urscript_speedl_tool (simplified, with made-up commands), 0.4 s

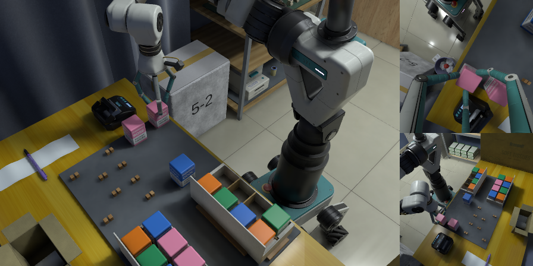R -135 738 769, 0 100 0, -74 1 -67, 47, tips 0 -24 198, 30 15 199, -28 14 199. Base. Camera 822, 0 75 66, 100 1 0

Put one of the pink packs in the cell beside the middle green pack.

speedl(in_tool([0.138, 0.002, -0.069, 0.00, 0.00, 0.00]), a=5)
rq_move(209)
set_thumb([0.000, 0.000, 0.000])
set_index([0.003, -0.002, 0.002])
set_middle([-0.003, 0.001, 0.002])
set_base([0.000, 0.000, 0.000])
